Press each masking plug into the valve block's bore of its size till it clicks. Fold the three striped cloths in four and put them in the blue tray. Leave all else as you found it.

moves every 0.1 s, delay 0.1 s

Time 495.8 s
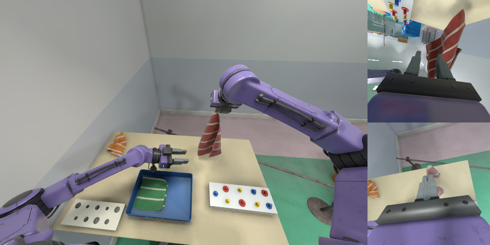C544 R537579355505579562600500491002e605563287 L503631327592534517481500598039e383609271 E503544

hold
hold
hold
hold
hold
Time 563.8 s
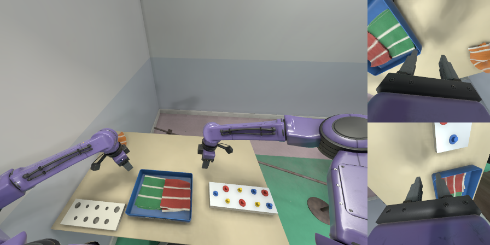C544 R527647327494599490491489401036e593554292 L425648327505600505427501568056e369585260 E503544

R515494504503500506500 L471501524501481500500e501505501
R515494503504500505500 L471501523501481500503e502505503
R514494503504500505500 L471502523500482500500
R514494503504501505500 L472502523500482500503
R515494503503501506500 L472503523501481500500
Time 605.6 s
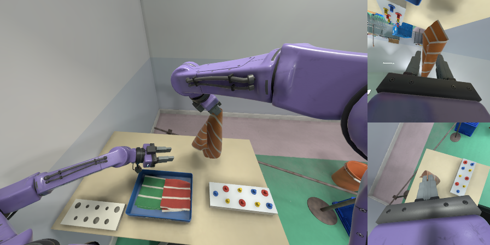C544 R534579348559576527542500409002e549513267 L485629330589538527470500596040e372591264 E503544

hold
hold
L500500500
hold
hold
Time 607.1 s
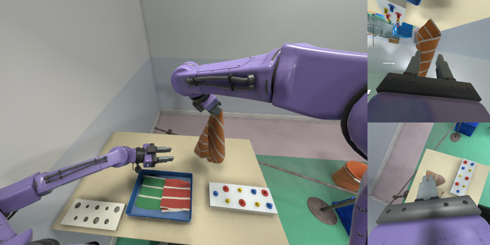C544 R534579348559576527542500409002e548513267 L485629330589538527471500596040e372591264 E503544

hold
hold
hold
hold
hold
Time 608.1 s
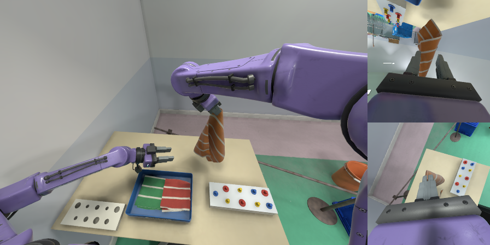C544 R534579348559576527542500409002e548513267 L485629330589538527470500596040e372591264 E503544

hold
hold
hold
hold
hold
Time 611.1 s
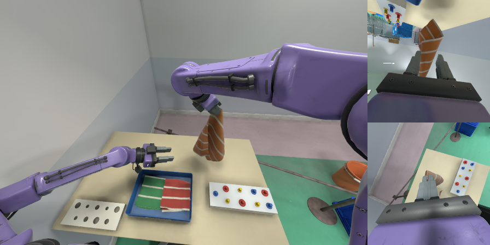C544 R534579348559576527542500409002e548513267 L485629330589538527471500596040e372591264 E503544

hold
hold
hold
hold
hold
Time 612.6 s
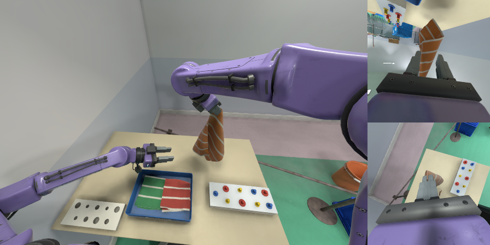C544 R534579348559576527542500409002e548513267 L485629330589538527470500596040e372591264 E503544

hold
hold
hold
hold
hold
hold
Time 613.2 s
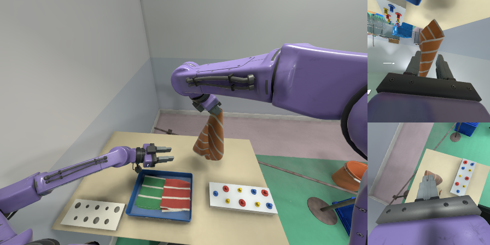C544 R534579348559576527542500409002e548513267 L485629330589538527471500596040e372591264 E503544

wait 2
R501500499500502501500 L501500500
R501500499500504501500 L502500499
R501500499500507501500 L504500499500499499500
R501500499500509500500e496505507 L505500499
R501500498500512500500e497507510 L506499500500498499500
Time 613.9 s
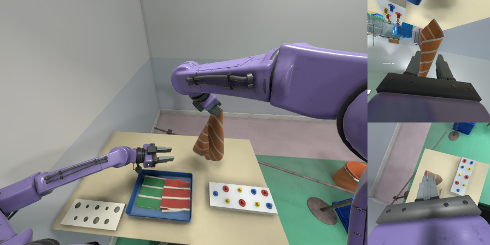C544 R535579347559577524538500407002e548514267 L486630330589537528470500595040e372591264 E503544

R501500497500514500500 L506499500500498500500
R502500497500515501500e496509511 L507499500500498500500
R502500497500515501500e499509512 L507500499500498500500
R502500497500516501500 L508500499500497499500
R502500497500516501500 L508499499
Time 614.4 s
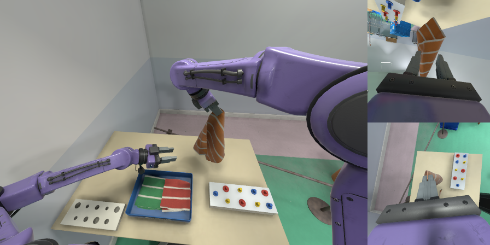C544 R535579346562577511517501401002e546517272 L489629330588537530467500595040e373591266 E503544

R502500496500516501500e495508509 L507499499500498500500
R501500496500516500500e499509511 L506499499500498500500
R502500496500516500500e499509511 L507500499501497500500
R502500497500516501500 L508500499
R502500497500516501500 L508500499500498499500
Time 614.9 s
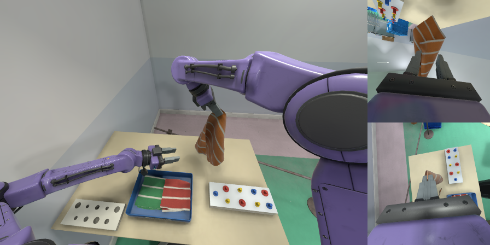C544 R536579345563578496492501400002e545521277 L492629329587536534464500593040e374590269 E503544

R502499496500516501500e496508507 L507499499500498499500
R502500496500516501500e501508509 L507499499500498499500
R502500496500515501500e501508508 L507499499500498500500
R502500496500515501500e498507507 L508500499500498500500
R502500496500516500500 L507500499500497500500
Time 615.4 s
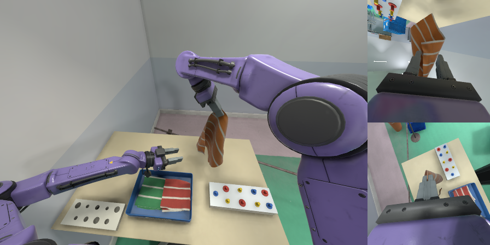C544 R537579343558579481468501405002e543525280 L495629329586535537461500592040e376593270 E503544

R502499496500516500500 L507500499
R501500496500516501500 L507499499501498499500
R501500496500516501500e501506506 L507499500501498499500
R501500497500516501500e505507506 L507499500500497499500
R502500497501516501500 L507500500500497500500
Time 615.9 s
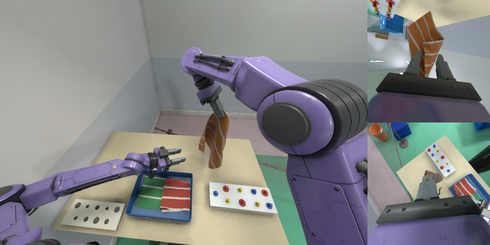C544 R538579342551579467445500416002e542528282 L499629329585534540458500591040e377599270 E503544

R502500496501516500500 L507500499
R502500496501516500500 L507499499501498500500
R501500495501515500500 L507499499501498499500
R502500496501515501500 L507500499500497499500
R502500495501516501500 L508500499
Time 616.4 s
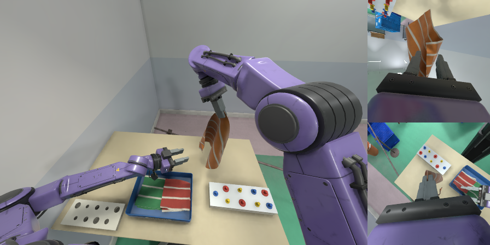C544 R538579340541580457426501432002e543529284 L502629329584534543454500589040e380604270 E503544

R503500495501516501500 L508499499500498500500
R503500495501516500500 L507499499500498500500
R503500495501516500500 L507499499500497499500
R502500494501516500500 L506499500
R502500494501516501500 L507500500501498499500
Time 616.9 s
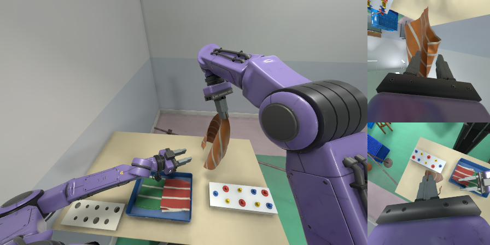C544 R539579338529581449412502453002e544529284 L505628328582533546451501587040e383610270 E503544

R502500494501515501500 L507500500501498500500
R503499495501515501500 L508500499500497500500
R503499494501516500500 L507499499500497500500
R503500494501516500500 L507499499
R503500494501516501500 L507499499501498499500
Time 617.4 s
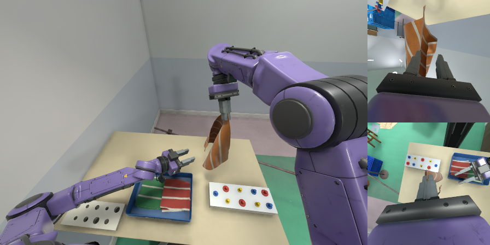C544 R540579335515582445403501475002e547526283 L508628328581532549448501585040e386615269 E503544

R503500494501516501500 L507500499500498499500
R504500494501516501500 L507500499500497499500
R504500494501516500500 L507499499
R504499495501515500500 L507500499500498500500
R503499495501514500500 L506500499500498500500
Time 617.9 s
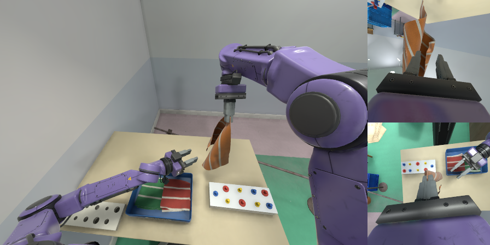C544 R542579333500583445400501500002e550523280 L511628328579531552445501583040e390620269 E503544

R502499495500512501500 L505500500501498500500
R502500496500510501500 L504499499
R502500498500507500500 L503499500500499500500
L502500500
L501500500
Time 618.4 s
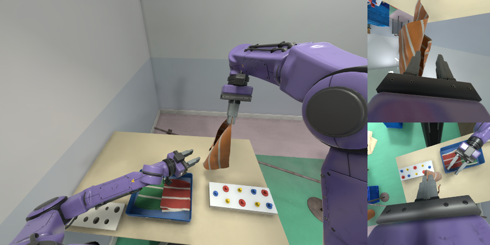C544 R543579331490584446402500518002e552520278 L514628328578531554443500582040e393623269 E503544

hold
hold
hold
hold
hold
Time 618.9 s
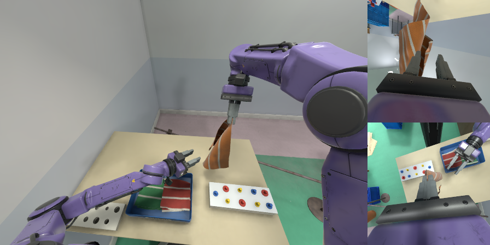C544 R543579331490584446402501519002e553520277 L514628327578531554443501582040e393623269 E503544

hold
hold
hold
hold
hold
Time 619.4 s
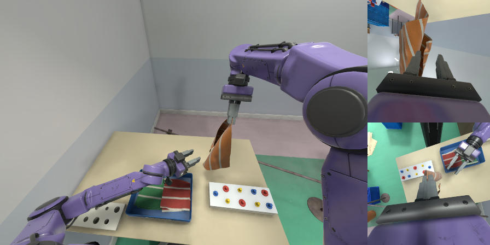C544 R543579331490584446402501519002e553520277 L514628327578531554443501582040e393623269 E503544

hold
hold
hold
hold
hold
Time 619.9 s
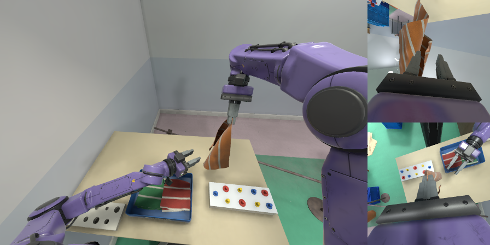C544 R543579331490584446402501519002e552520277 L514628327578531554443501582040e393623269 E503544

hold
hold
hold
hold
hold
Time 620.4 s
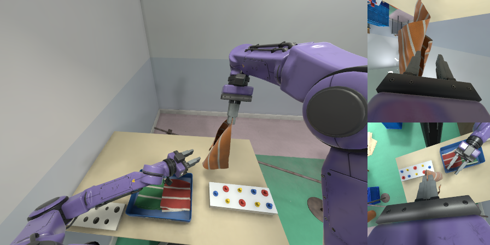C544 R543579331490584446402501519002e552520277 L514628327578531554443501582040e393623269 E503544

hold
hold
hold
hold
hold
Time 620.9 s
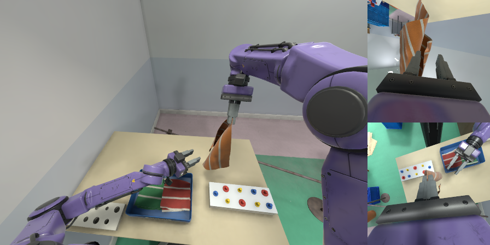C544 R543579331490584446402501519002e552520277 L514628327578531554443501582040e393623269 E503544

hold
hold
hold
hold
hold
hold
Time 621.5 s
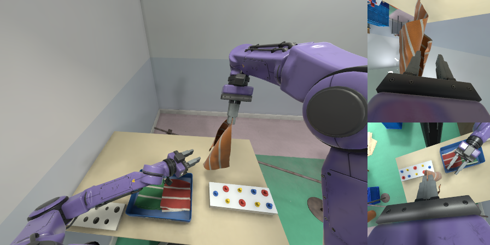C544 R543579331490584446402501519002e552520277 L514628327578531554443501582040e393623269 E503544

hold
hold
hold
hold
hold
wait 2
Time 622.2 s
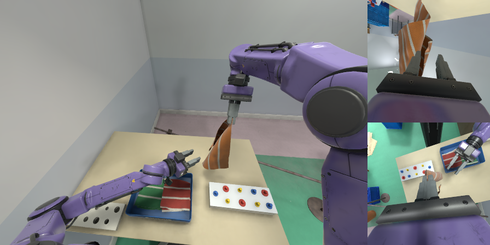C544 R543579331490584446402501519002e552520277 L514628327578531554443501582040e393623269 E503544

hold
hold
hold
hold
hold
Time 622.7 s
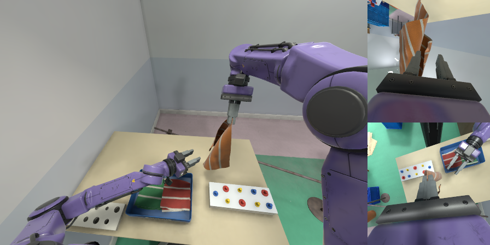C544 R543579331490584446402501519002e552520277 L514628327578531554443501582040e393623269 E503544

hold
hold
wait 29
L502500502
L505501505500501500496
L509502508
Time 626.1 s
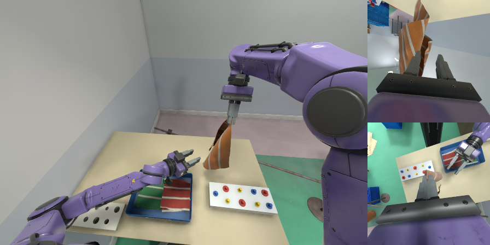C544 R543579331490584446402501519002e552520277 L514628328578531554443501582040e393623269 E503544

L512503511500502500497
L515503514500502500500
L518504516500503500497
L520504516500503500500
L520506515500503500500
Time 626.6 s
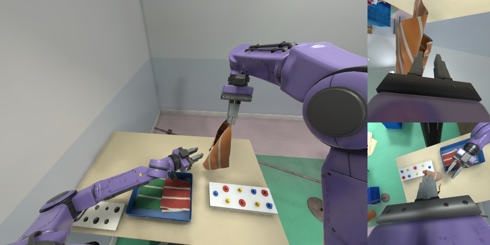C544 R543579331490584446402501519002e552520277 L520629333580531552445501584030e398624275 E503544

L520506515
L521507514500502500500
L521507513
L521508512500501500497
L519508511500500500497
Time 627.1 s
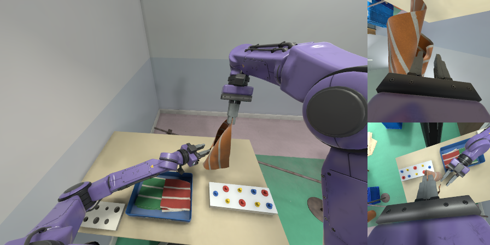C544 R543579331490584446402501519002e552520277 L530632340581531549448501586030e407624282 E503544

L516506510
L512504508
L509503506
hold
L502501501
